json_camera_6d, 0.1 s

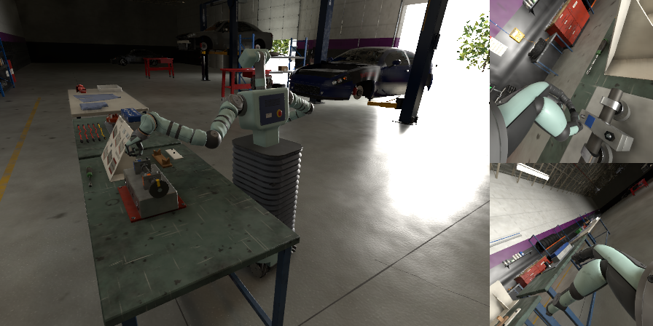R 44 -337 2160, -85 23 -47, -52 -42 74, 81, tips 13 -10 103, 18 89 104, 3 90 105. L -526 -27 1281, -2 92 39, 99 -4 15, 0, tips 15 -29 90, 16 -45 91, 6 -38 53. Base. Camera 666, 2 -92 -38
{"right": {"position": [0.044, -0.337, 2.160], "rotation": [0.026, -0.876, -0.481, -0.525, -0.422, 0.740], "gripper": 0.081, "thumb": [0.013, -0.010, 0.103], "index": [0.018, 0.089, 0.104], "middle": [0.003, 0.090, 0.105]}, "left": {"position": [-0.526, -0.027, 1.281], "rotation": [-0.158, -0.384, 0.910, 0.987, -0.041, 0.154], "gripper": 0.000, "thumb": [0.015, -0.029, 0.090], "index": [0.016, -0.045, 0.091], "middle": [0.006, -0.038, 0.053]}, "base": [0.000, 0.000, 0.000]}

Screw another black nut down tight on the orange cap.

{"right": {"position": [0.044, -0.338, 2.160], "rotation": [0.027, -0.877, -0.480, -0.524, -0.421, 0.740], "gripper": 0.081, "thumb": [0.013, -0.010, 0.103], "index": [0.018, 0.089, 0.104], "middle": [0.003, 0.090, 0.105]}, "left": {"position": [-0.526, -0.024, 1.283], "rotation": [-0.158, -0.384, 0.910, 0.987, -0.041, 0.154], "gripper": 0.000, "thumb": [0.016, -0.034, 0.088], "index": [0.017, -0.041, 0.089], "middle": [0.006, -0.038, 0.053]}, "base": [0.000, 0.000, 0.000]}
